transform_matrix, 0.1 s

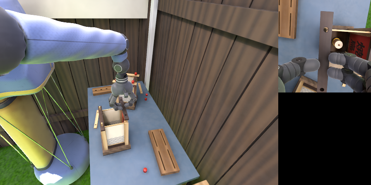R 631 -359 1081, 1 0 -100, -100 -9 -1, 14, tips 0 -21 159, 15 16 160, -15 16 161. Base. Camera 574 -946 1626, 19 78 -60, 98 -21 5
matrix: 0.087 -0.996 0.012 0.631 -0.996 -0.087 0.004 -0.359 -0.003 -0.012 -1.000 1.081; gripper: 0.014; thumb: 0.000 -0.021 0.159; index: 0.015 0.016 0.160; middle: -0.015 0.016 0.161
base: 0.000 0.000 0.000

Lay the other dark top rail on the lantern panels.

matrix: 0.087 -0.996 0.005 0.632 -0.996 -0.087 -0.002 -0.358 0.002 -0.005 -1.000 1.075; gripper: 0.000; thumb: 0.000 -0.014 0.155; index: 0.015 0.012 0.158; middle: -0.015 0.011 0.158
